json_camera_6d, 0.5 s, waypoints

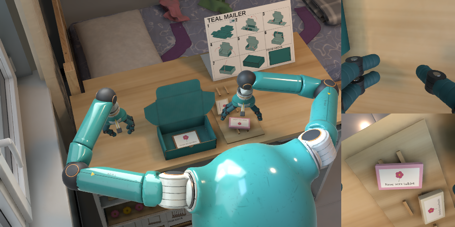R 291 14 1895, 4 59 81, -99 -6 10, 126, tips 0 -77 145, 12 76 146, -12 75 146. L -194 70 1810, 14 54 83, -95 31 -5, 43, tips 0 30 145, 12 -29 147, -12 -30 147. Base. Camera 2374, -3 -64 -76
{"right": {"position": [0.291, 0.014, 1.895], "rotation": [-0.110, 0.805, -0.583, -0.993, -0.064, 0.099], "gripper": 0.126, "thumb": [0.000, -0.077, 0.145], "index": [0.012, 0.076, 0.146], "middle": [-0.012, 0.075, 0.146]}, "left": {"position": [-0.194, 0.070, 1.810], "rotation": [0.286, 0.783, -0.552, -0.949, 0.313, -0.048], "gripper": 0.043, "thumb": [0.000, 0.030, 0.145], "index": [0.012, -0.029, 0.147], "middle": [-0.012, -0.030, 0.147]}, "base": [0.000, 0.000, 0.000]}

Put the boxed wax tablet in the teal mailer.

{"right": {"position": [0.295, 0.016, 1.931], "rotation": [-0.118, 0.805, -0.581, -0.992, -0.068, 0.108], "gripper": 0.113, "thumb": [0.000, -0.063, 0.146], "index": [0.012, 0.063, 0.147], "middle": [-0.012, 0.062, 0.147]}, "left": {"position": [-0.195, 0.070, 1.810], "rotation": [0.286, 0.783, -0.553, -0.949, 0.313, -0.048], "gripper": 0.043, "thumb": [0.000, 0.030, 0.145], "index": [0.012, -0.030, 0.147], "middle": [-0.012, -0.029, 0.147]}, "base": [0.000, 0.000, 0.000]}
